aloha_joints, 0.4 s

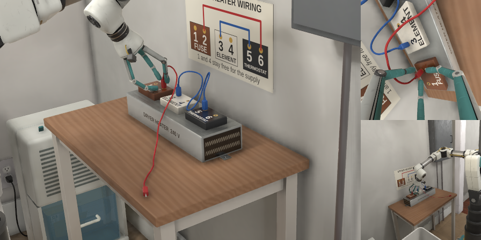R joints 102 -1 -115 80 -112 63 150, 634 148 121, 56 0 -83, -43 85 -29, 31, tips 0 -23 199, 18 10 199, -20 11 199. Torso joints 366. Camera -251 -1286 719, 51 77 -40, 82 -57 -6
[1.780, -0.024, -2.013, 1.393, -1.958, 1.104, 2.626, 0.18, 0.000, -0.023, 0.199, 0.018, 0.010, 0.199, -0.020, 0.011, 0.199, 0.366]

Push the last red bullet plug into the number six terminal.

[1.852, -0.018, -1.996, 1.460, -1.890, 1.147, 2.623, 0.20, 0.000, -0.024, 0.199, 0.020, 0.012, 0.199, -0.021, 0.012, 0.199, 0.365]
